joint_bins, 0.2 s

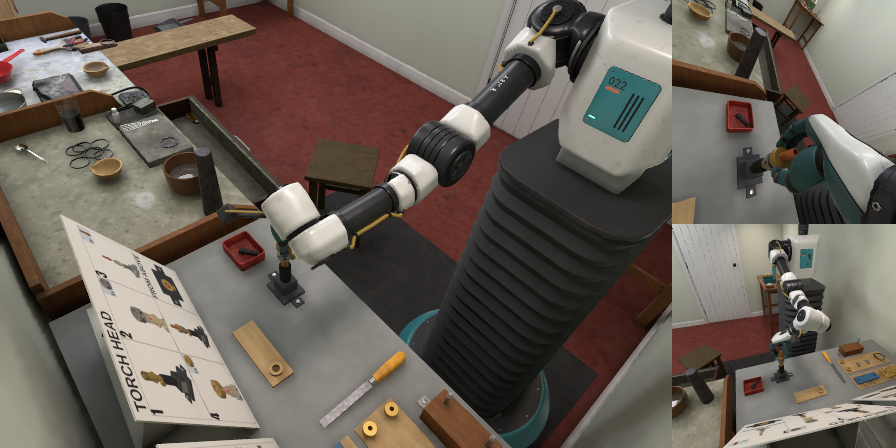R joints 58 -2 31 -32 -110 122, 564 -304 158, 0 0 -100, -58 -82 0, 27, tips 14 25 124, 24 67 125, 6 68 125, -10 43 56, -22 42 51. Torso joints 435. Base. Camera 888 204 828, -47 -52 -71, -78 63 6

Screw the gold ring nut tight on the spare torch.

130 128 124 130 127 131 32 128 128 128 128 128 128 128 128 128 128 128 128 128 128 128 128 128 128 128
